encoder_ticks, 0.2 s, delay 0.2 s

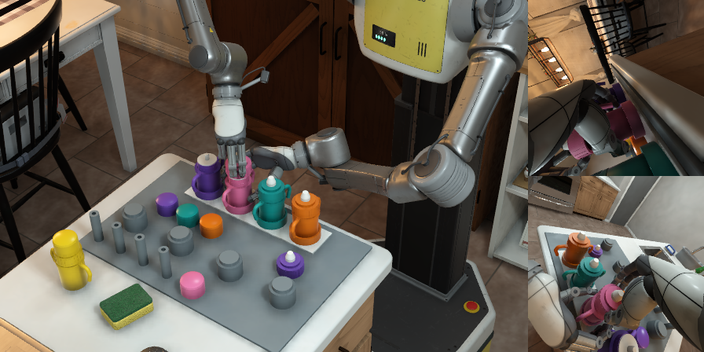R joints 110 60 -126 114 -119 18 -122, 551 -154 139, 0 0 -100, 76 65 0, 49, tips 13 17 134, 26 83 136, 7 82 135, -11 46 61. L joints 61 21 -105 101 -35 -56 33, 544 -156 54, 94 -12 -32, 12 99 0, 69, tips 12 -9 134, 25 -93 135, 7 -94 135, -11 -94 131. Torso joints 835. Base. Camera 1700 908 1366, -59 -51 -63, -63 77 -3
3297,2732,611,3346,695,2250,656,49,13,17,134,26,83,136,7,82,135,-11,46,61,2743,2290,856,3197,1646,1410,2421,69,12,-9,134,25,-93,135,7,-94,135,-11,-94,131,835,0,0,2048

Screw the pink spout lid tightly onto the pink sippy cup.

3293,2732,614,3346,692,2252,658,36,13,28,133,25,74,135,7,76,134,-11,47,60,2743,2290,856,3198,1645,1410,2421,63,12,-12,134,25,-88,135,7,-90,135,-11,-89,131,835,0,0,2048
